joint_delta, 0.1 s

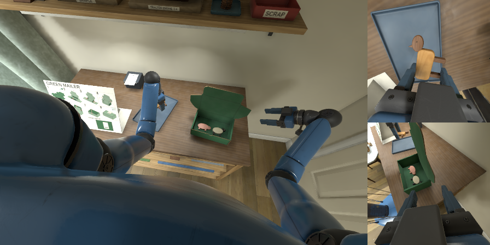R joints 23 27 85 55 -110 -79, 590 -246 228, 20 75 -63, 97 -24 3, 64. L joints 16 21 90 0 -110 -41, 539 348 117, 1 1 -100, -42 -91 -1, 60. Torso joints 765. Base. Camera 93 22 833, 46 17 -87, 33 -94 0

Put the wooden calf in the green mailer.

R500500501500500500500 L443467551506488469490 B500500500
